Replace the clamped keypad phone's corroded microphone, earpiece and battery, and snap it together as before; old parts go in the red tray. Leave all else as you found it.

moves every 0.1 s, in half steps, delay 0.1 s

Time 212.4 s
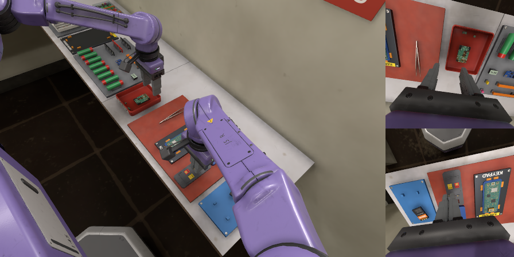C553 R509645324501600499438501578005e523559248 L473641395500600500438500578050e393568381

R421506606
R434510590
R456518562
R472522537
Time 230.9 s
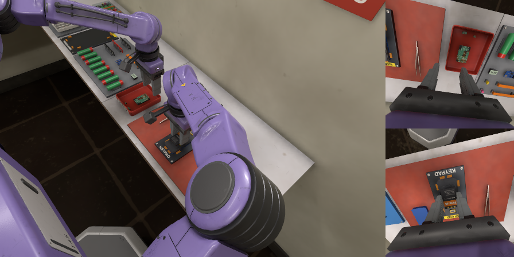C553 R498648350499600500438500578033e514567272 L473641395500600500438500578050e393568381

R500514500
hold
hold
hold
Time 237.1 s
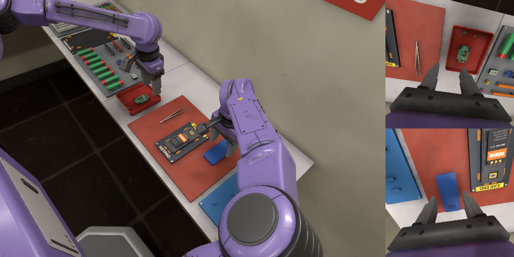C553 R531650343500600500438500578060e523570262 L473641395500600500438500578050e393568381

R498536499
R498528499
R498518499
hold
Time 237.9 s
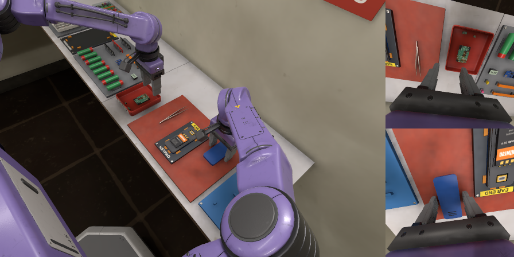C553 R531656342500600500438500578060e524573263 L473641395500600500438500578050e393568381

hold
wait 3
R500490500
R500476500
R497452501
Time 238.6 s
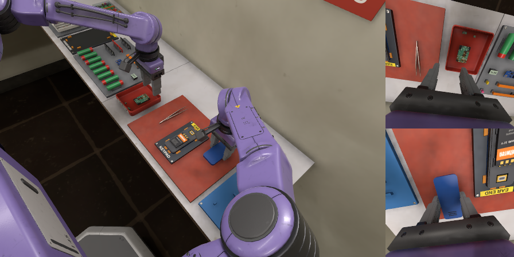C553 R531656342500600500438500578047e524573263 L473641395500600500438500578050e393568381

R486434503
R452438513
R413454525
R379474536
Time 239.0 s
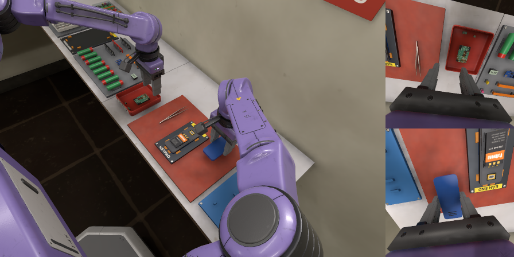C553 R529648343500600500438499578047e523569262 L474641395500600500438500578050e393568381

R366488540e454480543
R372498536
R389506531500500500500
R422514522
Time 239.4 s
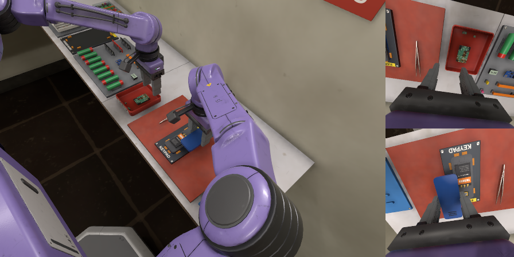C553 R511645348500600500438500578047e516566268 L473641395500600500438500578050e393568381

R452520513
R479518505
R492512502
hold
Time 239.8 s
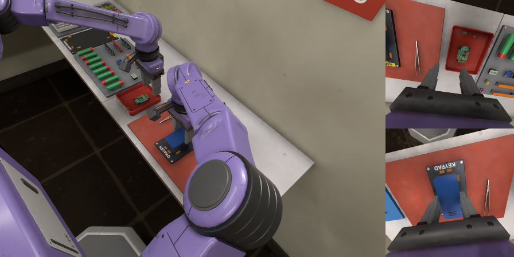C553 R501647351500600500438500578047e513567272 L473641395500600500438500578050e393568381

hold
hold
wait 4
R500508500
R503514499
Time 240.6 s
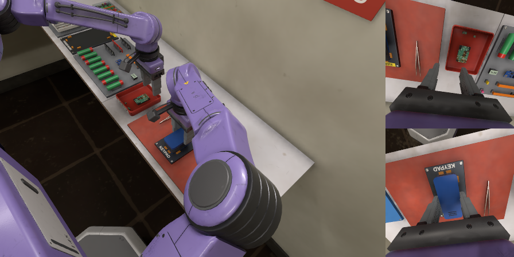C553 R500648351500600500438500578047e513567272 L473641395500600500438500578050e393568381

R503520499
R503520499
R500520500
R498518499
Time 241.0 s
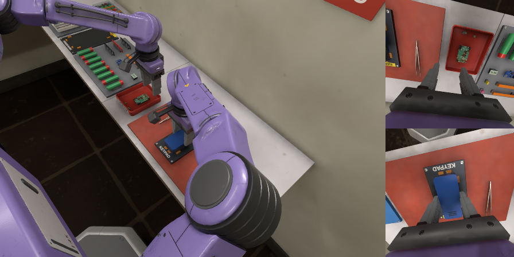C553 R501650351500600500438500578047e513568273 L473641395500600500438500578050e393568381

R498520499
R500522500
R500528500
R500532500
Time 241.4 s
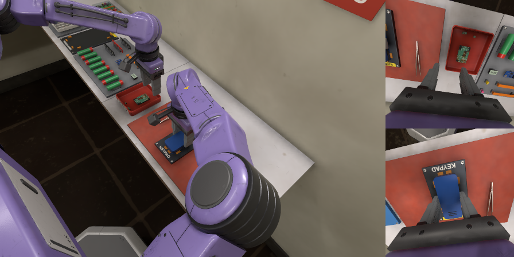C553 R500652351500600501438500578047e514569273 L473640395500600500438500578050e393568381

R500532500
hold
R500524500
R500514500
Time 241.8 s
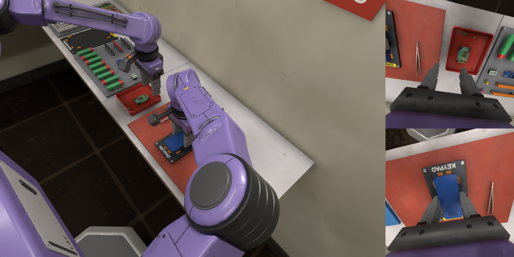C553 R500652351500600501438499578047e514570273 L473640395500600500438500578050e393568381

R500506500
R500498500
R500496500
hold
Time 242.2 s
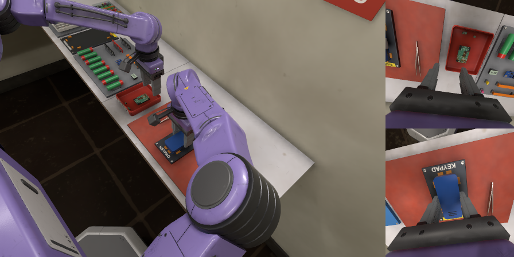C553 R500652351500600500438500578047e514569273 L473641395500600500438500578050e393569381

hold
hold
R500496500500500500513
hold
hold
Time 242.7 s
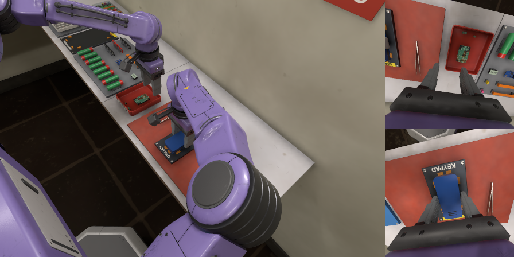C553 R500652351500600500438500578060e514569273 L474641395500600500438500578050e393568381

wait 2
R500490500
R501476498
R502450494
R507428483
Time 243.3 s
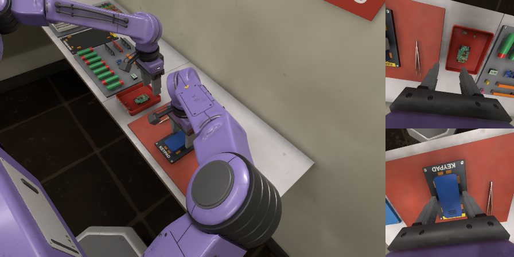C553 R501650351500600500438500578060e514569273 L473641395500600500438500578050e393568381

R517418454e507448444
R531420419
R543434387
R549450371
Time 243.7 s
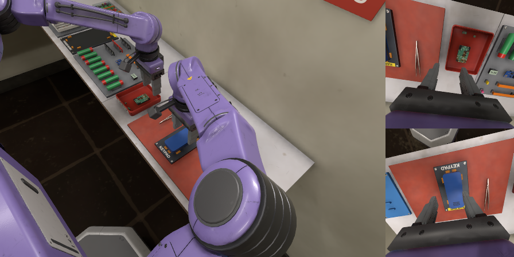C553 R503639346500600501438500578060e515562266 L473641396500600500438500578050e393568381

R548464373
R542474386
R531482412
R523486438
